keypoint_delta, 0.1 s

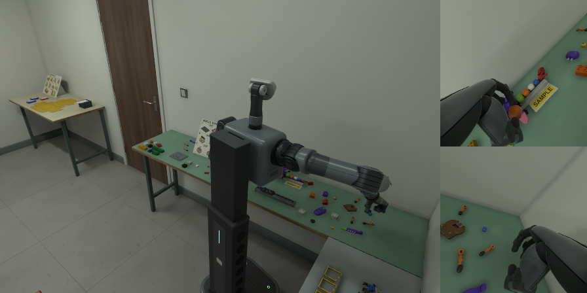R 800 966 1101, -1 100 0, 97 1 24, 13, tips 17 26 107, 26 67 109, 6 44 75, -13 41 67. L 407 986 1554, 0 100 -1, -74 0 -67, 12, tips 18 -26 108, 26 -64 109, 6 -45 65, -13 -42 58. Base. Camera 1889, 0 46 89, 100 0 0

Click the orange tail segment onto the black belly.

R500500500504500501496500499t500500500i500500500m500500500r500500500 L509500487506500512495500487t500496499i499504498m500500501r500500500 B500500500
